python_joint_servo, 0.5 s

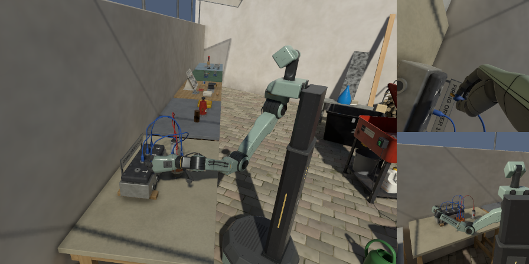R joints -78 45 70 -67 -67 -18, 456 676 234, 91 -30 -27, 34 93 11, 10, tips 18 40 149, 30 69 150, 8 69 150, -14 51 67. Torso joints 593. Base. Camera -307 1398 870, 51 -76 -40, -82 -57 4
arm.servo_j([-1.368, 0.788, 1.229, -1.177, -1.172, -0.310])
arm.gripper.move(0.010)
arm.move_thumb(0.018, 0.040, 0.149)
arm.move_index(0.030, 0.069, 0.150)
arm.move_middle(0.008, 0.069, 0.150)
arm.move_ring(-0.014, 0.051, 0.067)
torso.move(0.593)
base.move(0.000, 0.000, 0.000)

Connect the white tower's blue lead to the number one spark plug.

arm.servo_j([-1.248, 0.799, 1.033, -1.328, -0.848, -0.320])
arm.gripper.move(0.000)
arm.move_thumb(0.020, 0.060, 0.142)
arm.move_index(0.029, 0.059, 0.146)
arm.move_middle(0.007, 0.060, 0.146)
